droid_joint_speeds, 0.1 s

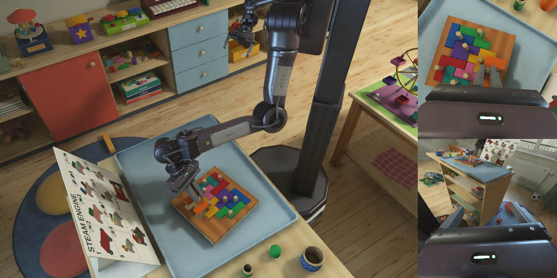R joints -1 51 -17 82 -75 36 158, 361 -205 127, 4 95 -30, 97 3 23, 110. L joints -6 26 40 78 -10 -110 -49, 228 625 88, -52 11 -85, 22 97 -1, 12. Torso joints 826. Base. Camera -67 1155 1036, 28 -62 -74, -93 -36 -5

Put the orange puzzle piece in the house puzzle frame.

[0.00, 0.00, 0.00, 0.00, 0.00, 0.00, 0.00, 0.00, 0.02, 0.01, -0.03, -0.07, 0.01, 0.05, 0.02, 0.94, 0.000, 0.000, 0.000, 0.00]
